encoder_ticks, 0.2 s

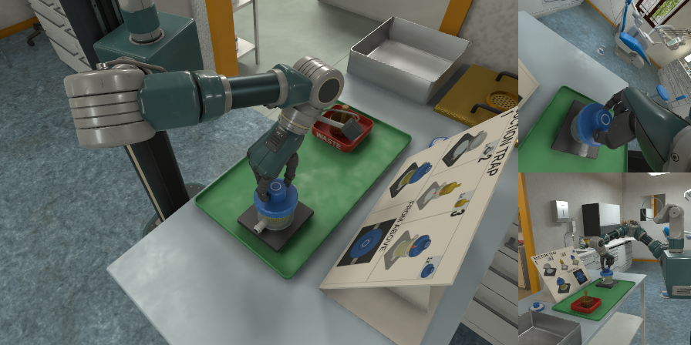R joints 131 31 -124 100 -64 112 -12, 465 -185 118, 0 1 -100, -41 -91 -1, 24, tips 17 20 124, 15 74 125, 7 44 64, -9 42 57, -22 41 52. Torso joints 550. Camera 630 -552 662, -30 56 -77, 90 44 -4
3543,2403,634,3185,1315,3323,1907,24,17,20,124,15,74,125,7,44,64,-9,42,57,-22,41,52,550

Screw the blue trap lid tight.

3570,2457,665,3313,1156,3265,1663,28,16,17,124,15,78,125,7,44,63,-9,42,57,-21,41,51,550
